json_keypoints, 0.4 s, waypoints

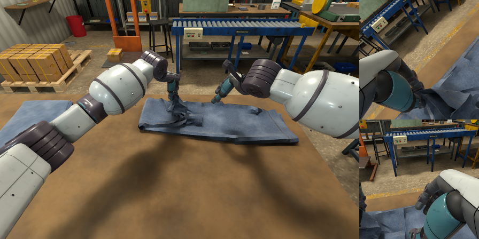R 815 -159 175, 26 47 -84, 89 -45 2, 41, tips 21 27 153, 30 89 154, 6 88 155. L 947 37 78, 0 0 -100, -94 35 0, 0, tips 21 -53 154, 31 -67 156, 7 -58 153. Base. Head 0 43. Camera 220 0 592, 73 0 -68, 0 -100 0
{"right": {"points": [783.5, -215.4, 276.4, 787.4, -145.2, 174.5, 841.6, -172.8, 175.8], "thumb": [21.3, 27.3, 153.2], "index": [29.6, 88.7, 154.4], "middle": [5.7, 88.5, 154.5]}, "left": {"points": [946.8, 37.3, 197.6, 937.4, 40.7, 77.6, 956.1, 33.8, 77.5], "thumb": [21.3, -52.7, 154.1], "index": [31.4, -67.4, 155.5], "middle": [7.5, -58.4, 153.1]}, "base": [0.0, 0.0, 0.000], "head": [-0.001, 0.750]}

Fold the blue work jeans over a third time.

{"right": {"points": [789.3, -248.6, 293.7, 775.5, -194.1, 183.4, 834.2, -209.3, 185.2], "thumb": [21.2, 27.4, 153.2], "index": [29.7, 88.9, 154.3], "middle": [5.8, 88.8, 154.6]}, "left": {"points": [947.9, 37.4, 197.6, 937.4, 40.7, 77.7, 956.3, 34.0, 77.5], "thumb": [25.9, -93.0, 133.8], "index": [28.3, -40.7, 142.7], "middle": [7.0, -48.5, 147.1]}, "base": [0.0, 0.4, 0.000]}
